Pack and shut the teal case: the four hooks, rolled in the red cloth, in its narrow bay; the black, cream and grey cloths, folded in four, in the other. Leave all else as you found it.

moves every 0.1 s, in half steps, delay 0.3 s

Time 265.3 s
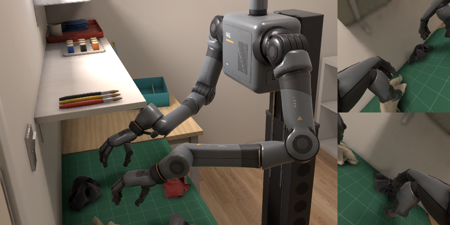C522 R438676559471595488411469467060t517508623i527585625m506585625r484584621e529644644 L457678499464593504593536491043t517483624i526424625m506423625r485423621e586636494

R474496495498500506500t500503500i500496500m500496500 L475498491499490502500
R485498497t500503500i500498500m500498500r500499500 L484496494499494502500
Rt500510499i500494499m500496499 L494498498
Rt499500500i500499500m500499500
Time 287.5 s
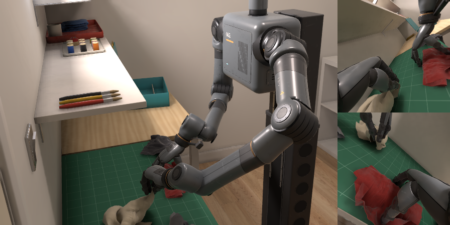C522 R489699566500600500403500474094t516491623i529601625m506602625r482602621e552647655 L476685524470590532561544434000t515460625i524449625m506449626r487453621e574605469

Rt500502499i500499499m500496500
R498500499t500504500i500498499m500495500r501494500
R498500499t500505500m500495500
R498500499t500505500i500496500r500495500
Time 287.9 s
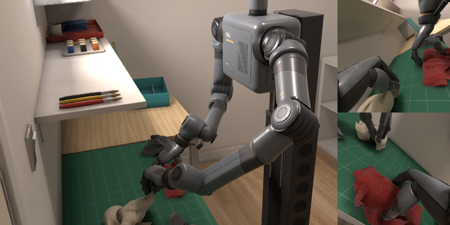C522 R489699566499600499403499474084t517496624i528596626m506598625r483596621e552647655 L476685524470590532561544434000t515460625i524449625m506449626r487453621e574605469

R497500501t500504500i500495500m500495500
Rt500504500i500495500m500495500r500496500
Rt500504500i500496500m500495500r500497500
R500500500t500504500i500495500m500495500r500495500
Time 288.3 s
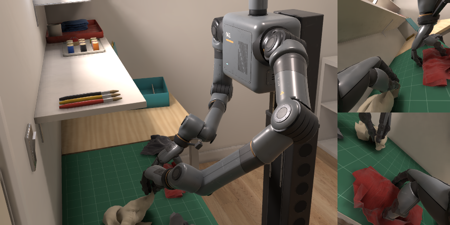C522 R488699566499600499403499474075t517501624i528594625m506592625r484590621e552647654 L476685524470590532561544434000t515460625i524449625m506449626r487453621e574605469

Rt500504500i500495500m500495500
R498500499t500504500i500495500m500495500r500495500
R498500499499500502500t500504500i500495500m500495500
Rt500504500i500495500m500495500r500495500
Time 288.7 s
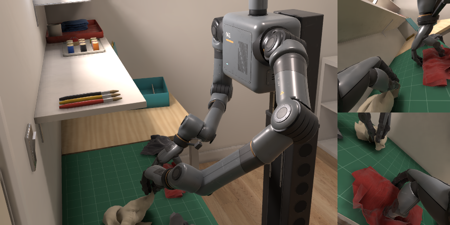C522 R488699566499600499403499474065t517506624i527588625m506586625r484585621e552647654 L476685524470590532561544434000t515460625i524449625m506449626r487453621e574605469

Rt500504500i500495500m500496500
Rt500504500i500495500
Rt500505500m500495500r500497500
Rt500501500i500495500
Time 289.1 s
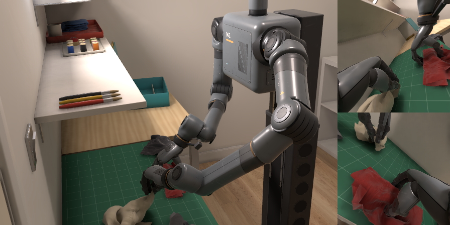C522 R488699565498600499403498474056t517510624i527582625m506581625r484580621e552647654 L476685524470590532561544434000t515460625i524449625m506449626r487453621e574605469

hold
Rt500501500i500498500m500499499r500498500
Rt500508500i500498500m500498499r500497500
Rt501513499i500495499m500496498
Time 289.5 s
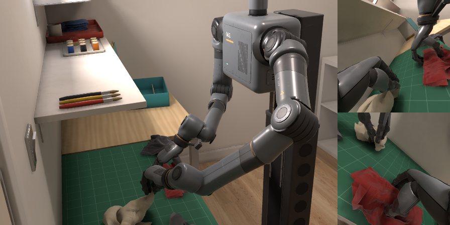C522 R488699565498600499403498474055t517508624i527580625m506579625r485577621e552647654 L476685524470590532561544434000t515460625i524449625m506449626r487453621e574605469

Rt501516499i499493499m500495499
Rt501516499
Rt501516499i499493499m500495499r500497500
Ri499493499m500494499
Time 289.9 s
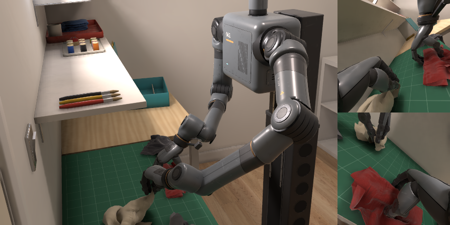C522 R488699565498600499403498474054t517508624i526579625m506578625r485575621e552647654 L476685524470590532561544434000t515460625i524449625m506449626r487453621e573605469

Rr500497500
Rr500497500
Ri499493499
hold
hold
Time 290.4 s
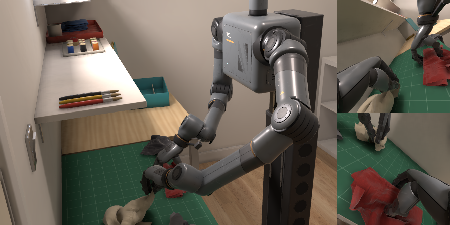C522 R488699565498600499403498474051t517510624i526578624m506577625r485574621e552647654 L476685524470590532561544434000t515460625i524449625m506449626r487453621e574605469

hold
hold
hold
hold
hold
Rr500497500
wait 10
R500500500
R500496500
R500492500
R500490500t500511500i500495500m500496500
R499490502t500507500m500496500r500497500
R499488502t500506500i500496500m500496500r500496500e494500506
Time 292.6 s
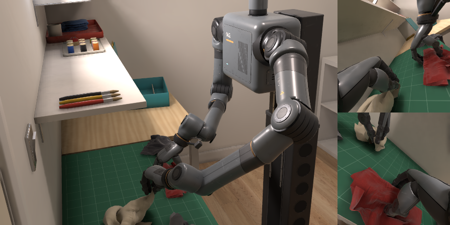C522 R488698565498600499403498474049t517511624i526577624m506576624r485573621e552647654 L476685524470590532561544434000t515460625i524449625m506449626r487453621e574605469

R500484500t500506499i500495499m500495499r500496500
R500478500t500507499i500495500m500495500r500496500
R500474500t501507499i500495500m500495500r500496500
R501474498t501507499i500495500m500496500r500496500
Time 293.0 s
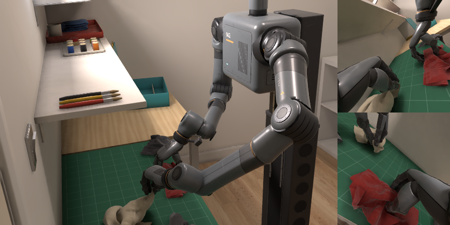C522 R488695566498600499403498474035t517520624i526572624m506572624r485569621e551647655 L476686524470590532561544434000t515460625i524449625m506449626r487453621e574605469

R501474498t501508499i500494499m500495499r500496500
R500474500t500508498i500494499m500495499r500496500
R500480500t499499502i500501501m500500501r500502500
Rt499497501i500502501m500501501r500499500
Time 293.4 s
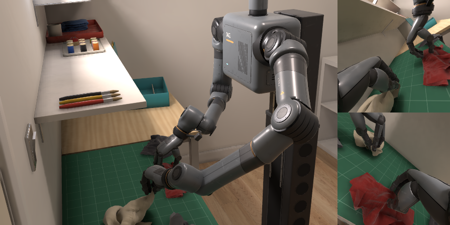C522 R488690566498600499403498474021t518528622i525565624m506566624r486564621e551647655 L476685524470590532561544434000t515460625i524449625m506449626r487453621e574605469

Rt499494502i500503501m500502501r500503500
R500500500t500498500
L489506495498498499500
L473514487497492498500
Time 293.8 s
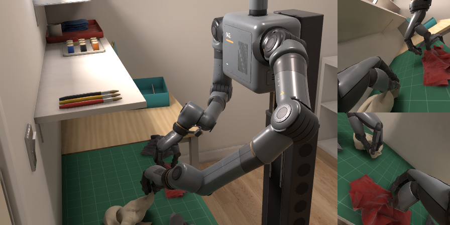C522 R488686566498600499403498474018t517530623i525564624m506564624r486563621e551647654 L476685524470590532561544434000t515460625i524449625m506449626r487453621e574605469

L460520478496488495500
L452524475494488494500
L457522478494488494500
Ri500501500m500501500r500501500 L466518482495490497500
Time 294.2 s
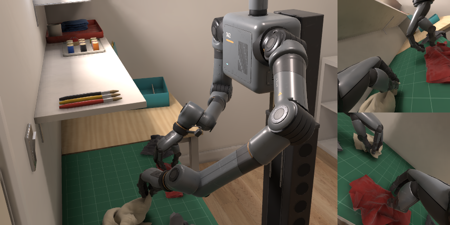C522 R488686566498600499403498474020t517528623i525565624m506565625r486565621e551647654 L472688522470591529565542436000t515460625i524449625m506449626r487453621e572606470

L481510489t504480492i499510496m500508496r500498500
L492504497500498500500t503491496i500502498m500501497r499494500
Lt502501499i501493501m500495499r499494499
L503500499t502504500i501493500m500494499r499493500
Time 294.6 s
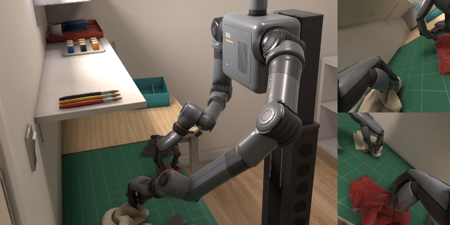C522 R488686566498600499403498474020t517528623i525565625m506565625r486565621e551647654 L464692517471593524571537440000t515460625i524449625m506449626r487453621e565608473

Lt501505499i501494499m500495499r499494500
Lt500504500i500497499
Lt500501500i500499500m500499500
Rt500499501i500501500m500501500r500501500 Lt500502500i500498500m500498500r500497500
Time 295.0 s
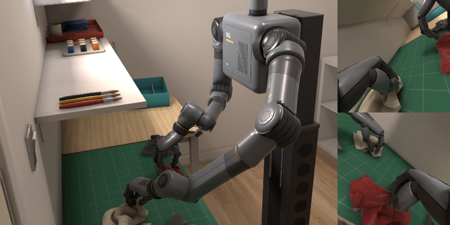C522 R488686566498600499403498474021t517528623i525566625m506566625r486566621e551647654 L464692516471593524571538441002t517462624i524444625m506444625r487445621e564609473

Lt500502500
Rt500498500i500501500m500502500 Lt500501500i500499500
Rm500501500 L500502500t500504500i500497500m500497500r500497500
Lt500503500m500497500r500497500
hold
Rt500499500i500501500m500501500r500501500 Lm500498500
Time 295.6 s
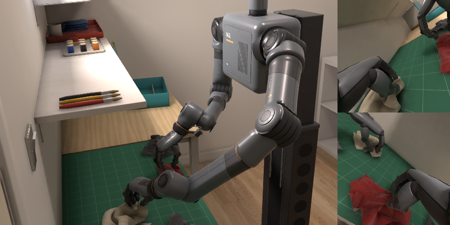C522 R488686566498600499403498474024t517527624i525567625m506567625r486567621e551647654 L464692516471593524571538441010t517466623i525440624m506440624r486440621e565609473

Lt500503500i500497500m500497500r500497500
hold
hold
Ri500501500r500501499 Lt500502500i500498500m500499500r500499500
Rt500499500 Lt500503500i500497500m500497500r500497500
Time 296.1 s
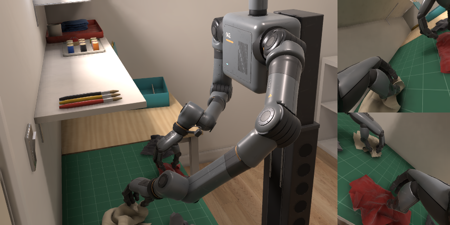C522 R488686566498600499403498474026t517526623i525568625m506568625r486568621e551647654 L464693516471593524571538441018t517470623i525436624m506436624r486436621e564609474

Rr500501500
L500502500
Rt500499500i500501500m500501500r500501500 Lt500502500i500499500m500499500r500499500
Lt500503500i500498500m500498500r500498500
Lm500498500r500498500
Lr500498500
Rt500499500m500501500r500501500 Li500498500m500498500
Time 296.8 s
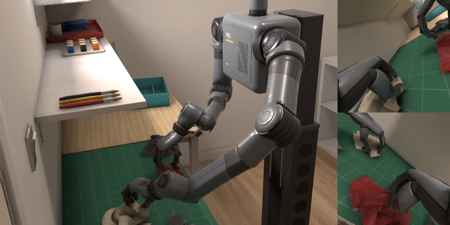C522 R488686566498600499403498474028t517525623i526569625m506569625r485569621e551647654 L464693516471593524571538441026t517475623i525432624m506432624r486432621e564609474

Lt500503500i500497500m500497500r500497500
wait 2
Rt500499500i500502500m500501500r500501500 Li500499500m500499500r500499500
R498498506500498500500t500495500i501505500m500505500r500505500 L502492504498498499500t500504500i500496500m500496500r500496500
R496494514500492500500t500499500i500501500m500501500r500501500 L507480507498494496500t500501500i500499500m500499500r500499500
R491492525501488498500t500494500i500505500m500506500r500505500 L513468513494490494500t500506500i501494500m500494500r499494500
R486488536499484497500t500499500i500501500m500501500r500501500 L518458519494484491500t500501500i500499500m500499500r500499500
